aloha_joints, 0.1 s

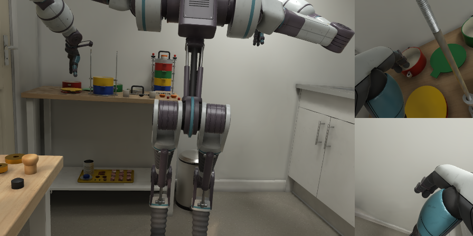R joints 77 73 -26 118 -110 88 -146, 650 -428 1159, 0 0 -100, 100 0 0, 119, tips 21 -14 152, 30 130 154, 6 130 155. L joints 56 104 -57 112 51 -34 63, 547 669 891, 2 3 -100, -92 -38 -3, 119, tips 21 32 142, 30 -147 142, 5 -148 143. Torso joints 442. Base. Camera -1186 60 1023, 98 -1 -20, 0 -100 7
[0.973, 1.816, -0.998, 1.960, 0.897, -0.594, 1.096, 1.00, 0.021, 0.032, 0.142, 0.030, -0.147, 0.142, 0.005, -0.148, 0.143, 1.349, 1.281, -0.445, 2.056, -1.914, 1.530, -2.553, 1.00, 0.021, -0.014, 0.152, 0.030, 0.130, 0.154, 0.006, 0.130, 0.155, 0.442, 0.000, 0.000, 0.000]

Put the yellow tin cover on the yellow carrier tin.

[0.972, 1.765, -1.042, 1.927, 0.780, -0.618, 1.218, 1.00, 0.022, 0.032, 0.141, 0.030, -0.148, 0.142, 0.005, -0.148, 0.144, 1.347, 1.283, -0.445, 2.056, -1.913, 1.529, -2.553, 1.00, 0.021, -0.014, 0.152, 0.030, 0.130, 0.154, 0.006, 0.130, 0.155, 0.442, 0.000, 0.000, 0.000]
